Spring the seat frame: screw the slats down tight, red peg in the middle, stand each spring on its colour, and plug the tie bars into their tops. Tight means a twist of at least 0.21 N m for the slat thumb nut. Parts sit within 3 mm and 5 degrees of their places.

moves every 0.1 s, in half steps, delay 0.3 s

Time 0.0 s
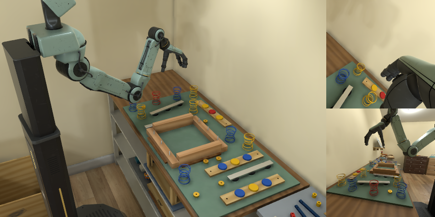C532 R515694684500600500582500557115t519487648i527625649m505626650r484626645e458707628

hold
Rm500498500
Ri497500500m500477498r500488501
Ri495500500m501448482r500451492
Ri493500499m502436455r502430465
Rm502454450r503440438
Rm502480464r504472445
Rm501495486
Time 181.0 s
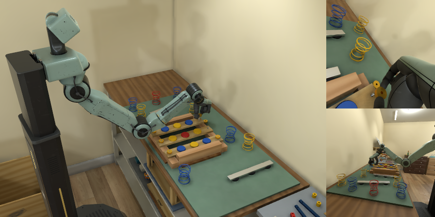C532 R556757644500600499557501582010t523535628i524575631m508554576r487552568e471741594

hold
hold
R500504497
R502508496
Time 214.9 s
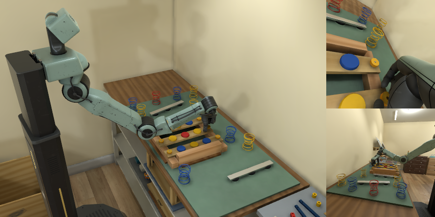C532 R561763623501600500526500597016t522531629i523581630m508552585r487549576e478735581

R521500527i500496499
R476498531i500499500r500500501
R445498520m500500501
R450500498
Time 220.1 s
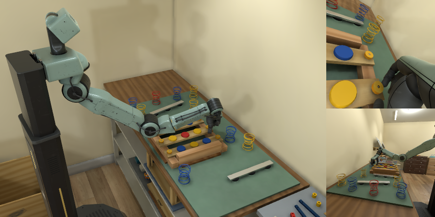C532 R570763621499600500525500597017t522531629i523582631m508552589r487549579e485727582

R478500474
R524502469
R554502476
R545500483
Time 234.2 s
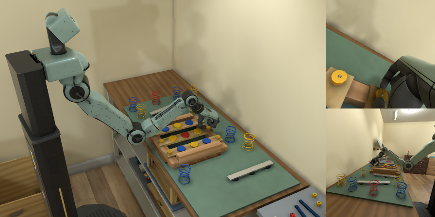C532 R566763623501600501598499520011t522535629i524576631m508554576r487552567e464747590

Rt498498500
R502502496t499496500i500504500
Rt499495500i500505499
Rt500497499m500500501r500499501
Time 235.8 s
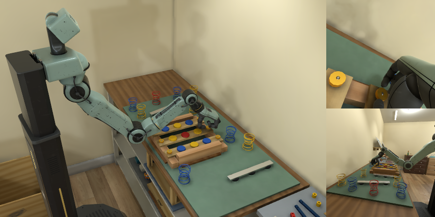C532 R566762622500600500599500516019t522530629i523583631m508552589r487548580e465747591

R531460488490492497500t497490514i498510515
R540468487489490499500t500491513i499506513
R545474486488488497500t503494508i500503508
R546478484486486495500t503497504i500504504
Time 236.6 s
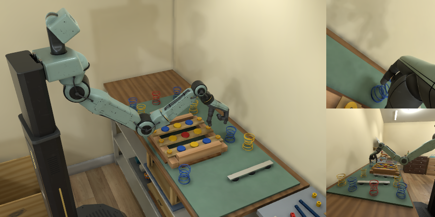C532 R580749616504599485596500529048t521510648i520603650m508552589r487548580e478733592

R545498483487486493500
R545506483487486493500
R533518487491492495500
R518530494495496496500
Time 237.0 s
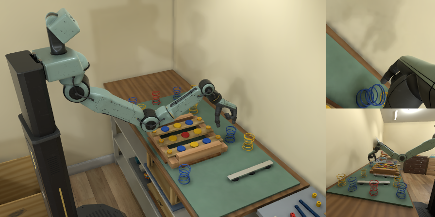C532 R591747612509597476592501539050t520509649i520604650m508552589r487548580e484727592

R508526497
R502512499
hold
R498500501
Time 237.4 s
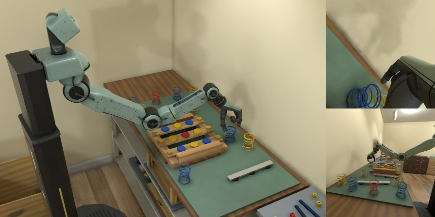C532 R596752610512595472590501543050t519509649i520604650m508552589r487548580e485725591

Rt500501500i500501500
R498510501t500504496i500498499
R500524500t500507492i500497498
R500528500i500496496
R500522500t500503495i500495492
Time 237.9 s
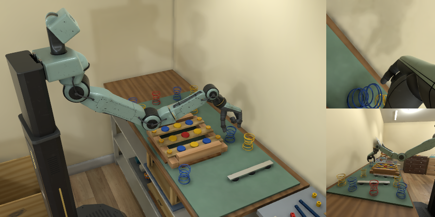C532 R596752610513595472590500543050t519509649i519604650m508552589r487548580e484726591

R500514500t501504492i500495491
Rt502506490i501496492
Rt501505490i501496492
R500500500t501505494i502496492
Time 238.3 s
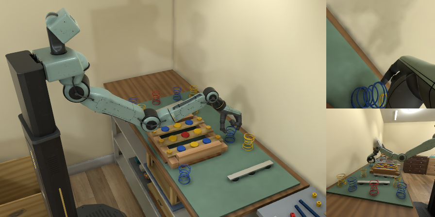C532 R596758610513595472591500543039t520516640i520597644m508552589r487548580e483727591

Rt500501501i500499501
Rt500502503i500497504m500500498r500501497
Rt499502502m500500496r500500496
Rt500503499i500495499
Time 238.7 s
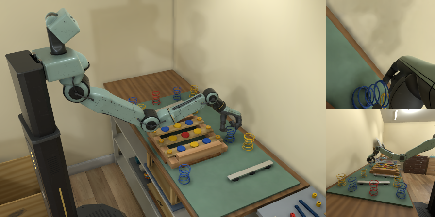C532 R596758610513595472591500543031t522522630i521593633m508552589r487548580e483728591

Rm500500496r500500497
R500492500m500500496r500500497
R500474500m500500496r500500497
R496448498m500500496r500501497
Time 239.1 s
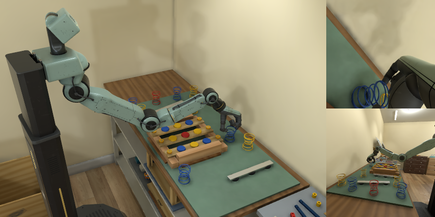C532 R596758610513595472590500543032t521522632i520593638m508552585r487548576e483728591

R488428494
R471424485m500501497r500501497
R452430474
R433446463
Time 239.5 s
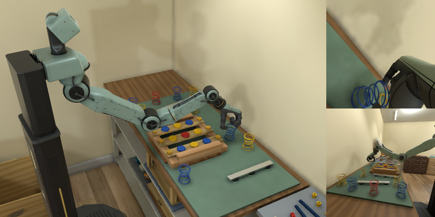C532 R595750610513595472590500543031t522522632i520593637m508552580r487549572e485725591

R420466456r500501499
R412486452
R410496453
R419508457
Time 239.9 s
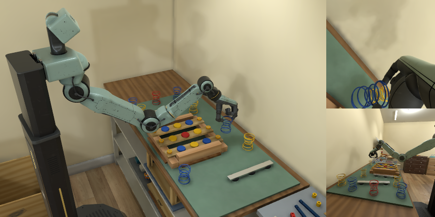C532 R584736603514595472590499543032t522522631i520593637m508553578r487550570e481732587

R432520461
R452530474
R477534487
R492528496
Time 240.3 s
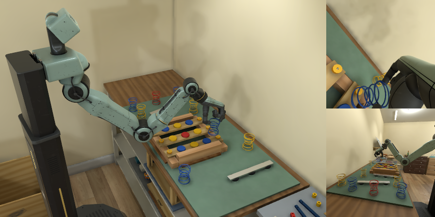C532 R565736593514595472590499543032t522522631i520593637m508553578r487551569e471743582

hold
hold
hold
hold
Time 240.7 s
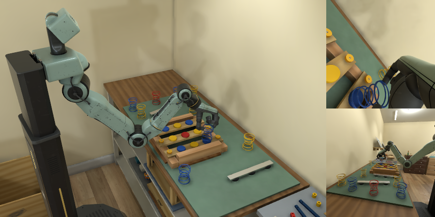C532 R560742591513595472590500543032t522522631i520593637m508553578r487551569e467747581

R500500500500500497500
R498500501498500494500
R498500501498500494500
R497500502498500494500
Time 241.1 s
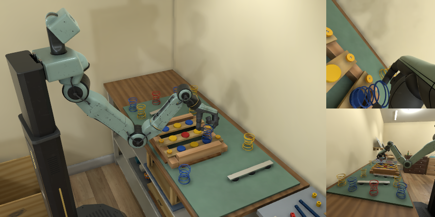C532 R560742591513595472590500543032t522522631i520593637m508553578r487551569e467747581

R498504501499500496500
R500508500
R499512498
R499514498
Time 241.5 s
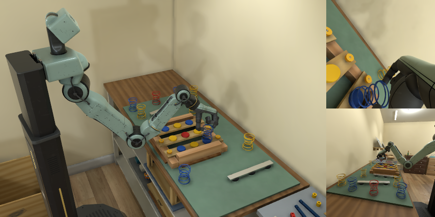C532 R560742591518594471590496543032t522522631i520593637m508553578r487551569e464749582

R500514500
R500512500
hold
hold
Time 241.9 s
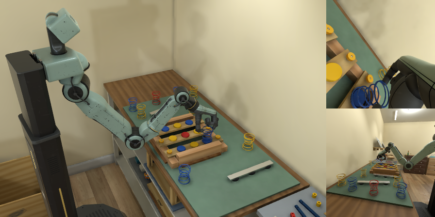C532 R560745591518594471590496543032t522522631i520593637m508553578r487551569e463750581

hold
Rt500502500i501497500
Rt500501500i500499500
Rt500500501i500500501
R500498500t500499502i500501502
R501486502t498499502i499501502
R503468500t498499503i499501503
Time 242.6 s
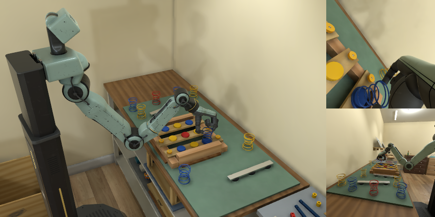C532 R560746591518594471590496543032t521522632i521593637m508553578r487551569e462750581

R511450501499500498500t499497506i499503506
R524440502497500500500t500494511i500503509m500499504r500499503
R545446503494500499500t500491512i500508508m500500507r500499506
R568462503490500497500t500492509i500505505m500500507r500498508
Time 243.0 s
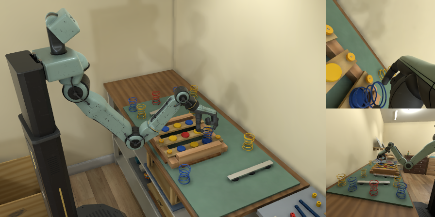C532 R561741591518594471590496543035t520520635i520595641m508553578r487551569e466747582

R584484503489500496500t500497504m500500507r500499506
R592498505488500494500t502499501r500499504
R595510505488500494500t502498500r500500502
R595518505488500494500t500498500m500500501r500500502
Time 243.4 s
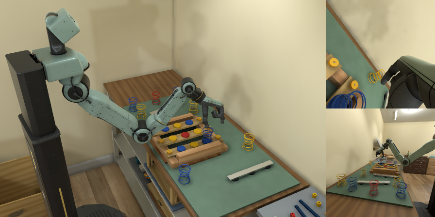C532 R573731591519592466590497543049t520510648i519603650m508553585r487549576e477736584

R591522503488498494500t498498500
R586524504488498494500m500500501
R579528504489500493500t499500500
R569532505492500493500
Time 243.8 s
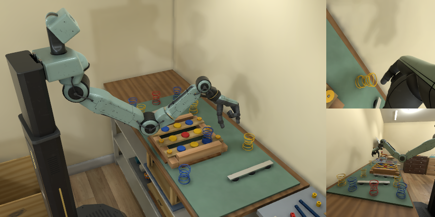C532 R594733592520588457591500542050t521509649i519603650m508552589r487548579e486725587

R561536503494498495500
R551548504494498495500
R540558502494498495500
R522554503
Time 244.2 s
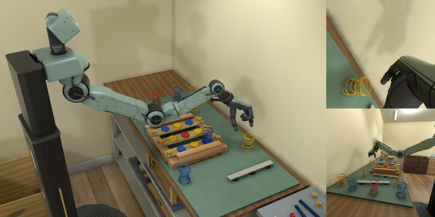C532 R610739592522584451591501542050t519509649i519603650m508552590r487549580e492713589

R508538501
R500522500
hold
hold
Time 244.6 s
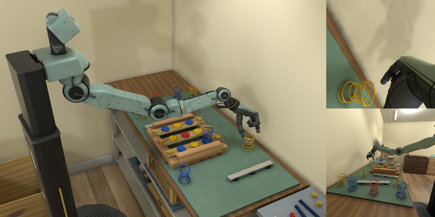C532 R618750592524582448590501543050t519509649i519603650m508552590r487549580e494709590

R500504500t500501500i500502500
R500516500t500504496i500498499
R500528500t500507492
R501526502i500497497
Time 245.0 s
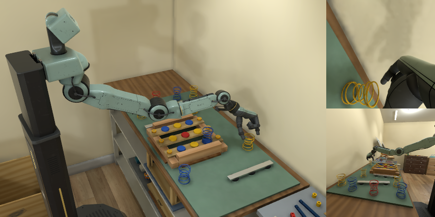C532 R618752592525582448590500543050t519509649i519603650m508552590r487549580e494710589

R501518502t500502495i500495492
R498510501t501504492i500495491
Rt502506490i501496492
Rt502506490i502496492
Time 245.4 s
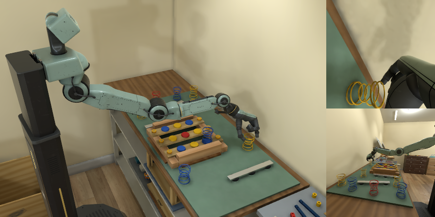C532 R618757592525582448590500543041t520516641i519600648m508552590r487549580e494710590

Rt501506494i502496492
Rt499500500i500499500
Rt499501502i499498503m500500498r500500498
Rt499502502i499496504m500499496r500500496
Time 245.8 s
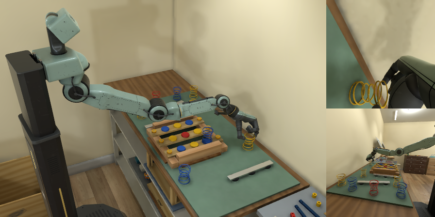C532 R618758592525582448590500543032t522522631i521593636m508552590r487549580e493711589

Rt500503500i500496500
R500496500m500500496r500500496
R498482501m500500496r500500497
R495466504t500503499m500500496r500500497
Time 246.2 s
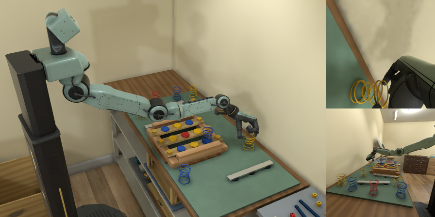C532 R618758592525582448590500543030t521523632i520593639m508552587r487549577e493711589

R483456511500494500500m500500496r500501497
R471450518500490500500m500500497r500501497
R462454527500486500500
R454462538500480500500m500501498r500501498
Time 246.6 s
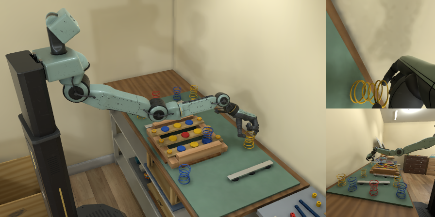C532 R617753593525582448590500544030t521523632i520592638m508552582r487549573e492713590

R446472544500476503500
R435478540500476503500
R426482532500478500500
R417486527500482500500
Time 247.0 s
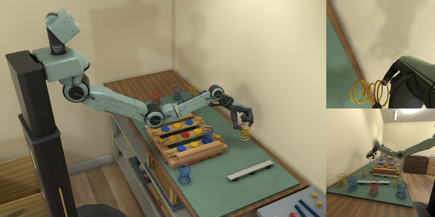C532 R608743600532582452583499555030t521523631i520592638m508552579r487550570e486723590

R409486523500484503500
R402488518500484503500
R397490511500486503500
R393490509500486503500
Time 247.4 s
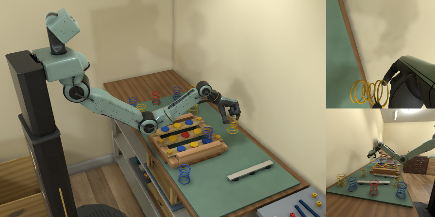C532 R591739608540581458573499568030t521523631i520592638m508553578r487550570e476736590

R395492511500486503500
R397498511500486503500
R409508510500488503500
R428518508500490503500
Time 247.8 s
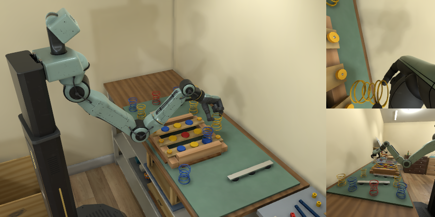C532 R569736611545581463564499576030t521523631i520592638m508553578r487550570e465747589

R458530507
R481532505500498503500
R494520502
R500506500500500503500
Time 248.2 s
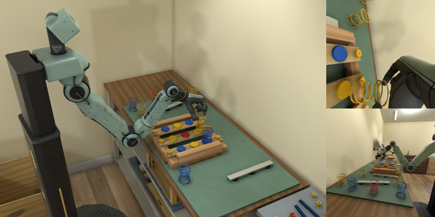C532 R551739613548581467557499582030t521523631i520592638m508553578r487550570e454755588

hold
R499500498
R500502500
R501504502499500506500
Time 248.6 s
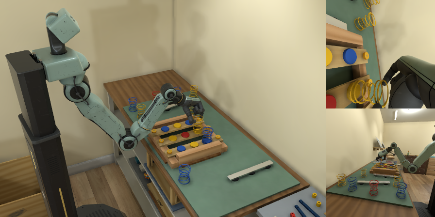C532 R550742613547582467557500582030t521523631i520592638m508553578r487550570e453755588

R504508502499500508500
R504512502
R500516500498500501500
R498514501
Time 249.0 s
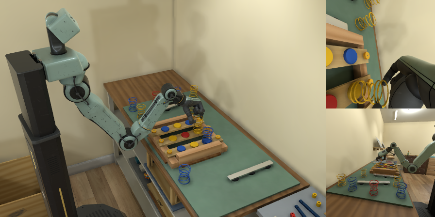C532 R550743613545583467557502582030t521523631i520592638m508553578r487550570e454755588

R500510500
hold
hold
Rt501502500
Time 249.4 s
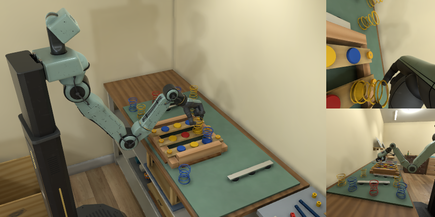C532 R550746614544583466557503582030t521523631i520592638m508553578r487550570e453755588

Rt500501500i500499500
Rt500500501i500500501
Rt500500501i500501501
R500498500t499500501i500501502
R500484500t498499503i500501503
R499466506t498499504i500501504
R497450522500498500500t498495511i499505510m500500501r500500501
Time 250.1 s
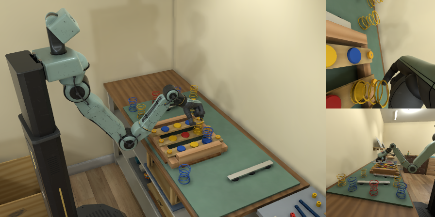C532 R550746613544583466557503582032t521522632i520594639m508553578r487550570e453755588

R490446543500494500500t500491513i500507509m500499506r500499505
R484458571500490500500t498491511i500505505m500500507r500499507
R480478592500488500500t501494505i500503501m500500507r500499506
R479494600502488499500t503498501m500500505r500499505
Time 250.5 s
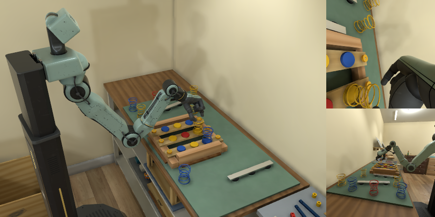C532 R549737618545583467555503583041t519516643i519600649m508552580r487550571e458751592

R478504603502486499500t504497500m500500504
R477510601502486499500t501497500
R477512601502486499500t498498500r500500501
R478510603502486499500
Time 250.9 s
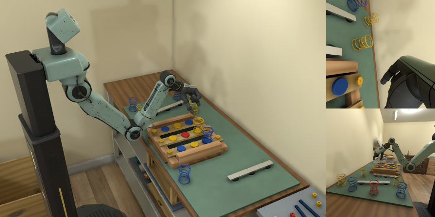C532 R545734640548583472547503588048t521511648i519603650m508552588r487548579e458749601

R478510603502486499500
R478510603502486499500
R477510601502486499500
R477510601502486499500
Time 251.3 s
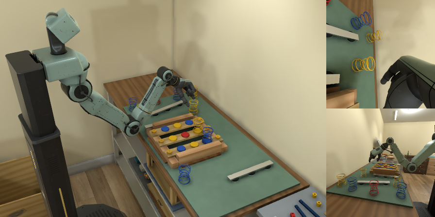C532 R540737663551583477538502593050t520509648i519603650m508552589r487548579e455747611

R478510603502486499500
R477512601502486499500
R477510601503486498500
R479510600503486498500
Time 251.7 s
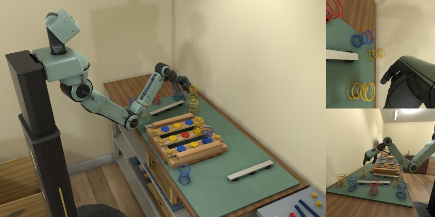C532 R535739686554583482528502596050t519509648i519603650m508552589r487548579e452743620

R480510602502486499500
R480512602503486500500
R480516599504486499500
R482524587503488498500
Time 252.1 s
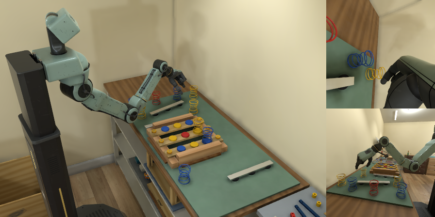C532 R530742709556582488518502598050t519509648i519603650m508552589r487548579e450737630

R484532571502490499500
R492538542502492499500
R498536517
R502522503
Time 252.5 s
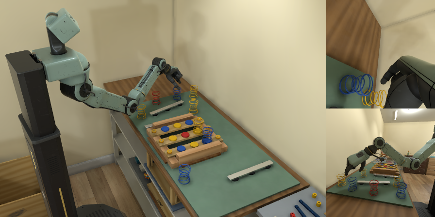C532 R526747729557582493510501599050t519509648i519603650m508552589r487548579e449731638

hold
R502500499
hold
hold
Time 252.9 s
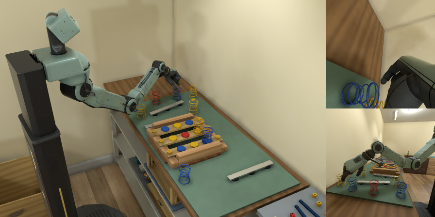C532 R526752731557582495508500600050t519509648i519603650m508552589r487548580e448732638

hold
R502500499
R503500498
hold
hold
